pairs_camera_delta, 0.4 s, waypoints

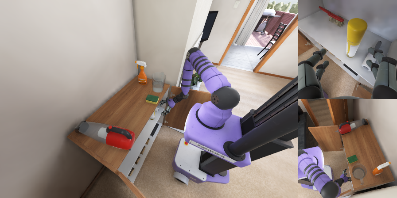R 124 97 986, -75 53 39, -18 -74 65, 104, tips 18 -60 146, 18 60 147, -18 60 147, -18 -60 147. Camera 1392, 0 -71 -71

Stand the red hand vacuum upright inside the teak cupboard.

position x=+72 y=-44 z=-117 rotation rx=+10.7 ry=-19.7 rz=-16.8 grip=+1 thumb thumb_x=+0 thumb_y=+0 thumb_z=+0 index index_x=+0 index_y=+0 index_z=+0 middle middle_x=+0 middle_y=+0 middle_z=+0 ring ring_x=+0 ring_y=+0 ring_z=+0
